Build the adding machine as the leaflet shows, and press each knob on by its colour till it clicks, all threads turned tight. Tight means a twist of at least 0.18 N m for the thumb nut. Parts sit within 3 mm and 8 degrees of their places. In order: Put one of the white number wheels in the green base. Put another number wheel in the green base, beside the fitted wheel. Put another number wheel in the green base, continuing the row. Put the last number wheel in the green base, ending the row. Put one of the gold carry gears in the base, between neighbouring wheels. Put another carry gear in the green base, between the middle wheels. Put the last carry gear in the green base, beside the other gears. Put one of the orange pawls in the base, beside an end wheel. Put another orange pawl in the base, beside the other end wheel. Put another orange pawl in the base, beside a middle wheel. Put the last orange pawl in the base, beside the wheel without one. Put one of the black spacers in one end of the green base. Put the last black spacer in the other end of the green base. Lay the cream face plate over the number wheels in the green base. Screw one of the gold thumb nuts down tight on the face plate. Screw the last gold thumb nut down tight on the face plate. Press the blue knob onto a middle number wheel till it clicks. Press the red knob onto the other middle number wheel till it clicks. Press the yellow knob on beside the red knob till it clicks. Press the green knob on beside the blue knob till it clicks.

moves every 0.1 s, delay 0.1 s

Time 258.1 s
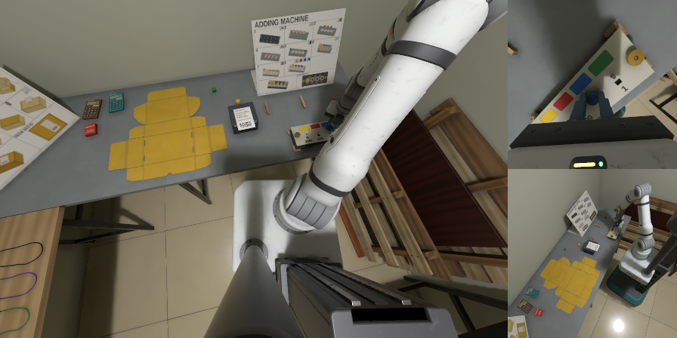C570 R584661361500600501588500452021e561523318

R500509500
hold
R500509500499500500500
hold
hold
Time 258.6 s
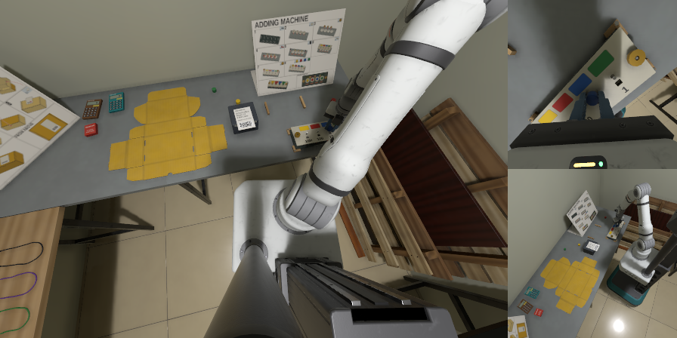C570 R585662361500600501588500452021e562523318

R500505500
R500502500
R500499500
R500497500
hold
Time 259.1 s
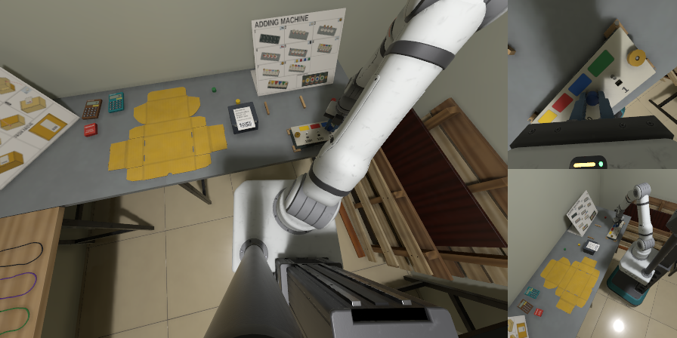C570 R584662361501600500588500452021e561523318

hold
hold
R500497500500500500510
hold
hold
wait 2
